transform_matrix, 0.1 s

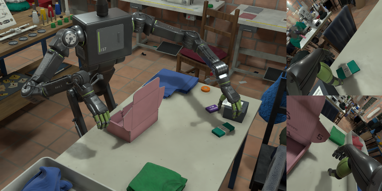R 433 -255 168, 0 -1 -100, 97 25 -1, 45, tips 15 17 124, 21 77 125, 4 77 125, -13 77 122, -28 79 110. L 664 349 125, -1 0 -100, -100 -2 1, 83, tips 15 2 124, 21 -96 126, 4 -95 125, -13 -97 122, -27 -93 108. Base. Camera 1477 -772 1059, -68 49 -54, 58 82 2
right matrix: -0.250 0.968 -0.005 0.433 0.968 0.250 -0.008 -0.255 -0.007 -0.006 -1.000 0.168; gripper: 0.045; thumb: 0.015 0.017 0.124; index: 0.021 0.077 0.125; middle: 0.004 0.077 0.125; ring: -0.013 0.077 0.122; little: -0.028 0.079 0.110
left matrix: 0.025 -1.000 -0.008 0.664 -1.000 -0.025 -0.004 0.349 0.004 0.008 -1.000 0.125; gripper: 0.083; thumb: 0.015 0.002 0.124; index: 0.021 -0.096 0.126; middle: 0.004 -0.095 0.125; ring: -0.013 -0.097 0.122; little: -0.027 -0.093 0.108
base: 0.000 0.000 0.000

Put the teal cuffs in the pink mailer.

right matrix: -0.250 0.968 -0.004 0.433 0.968 0.250 -0.008 -0.255 -0.007 -0.006 -1.000 0.168; index: 0.021 0.076 0.125
left matrix: 0.017 -1.000 0.003 0.667 -1.000 -0.017 -0.004 0.348 0.004 -0.003 -1.000 0.094; index: 0.021 -0.095 0.126; middle: 0.004 -0.096 0.125; little: -0.027 -0.097 0.106
